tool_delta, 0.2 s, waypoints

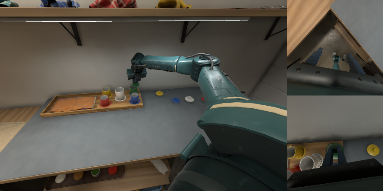R -55 363 664, -14 84 52, 96 -2 28, 15. L -437 347 41, -9 99 10, 74 0 67, 80. Base. Head -42 36. Camera 485, 0 59 81, 100 0 0

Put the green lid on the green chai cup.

R503488507500500500495 L500500500 B500500500
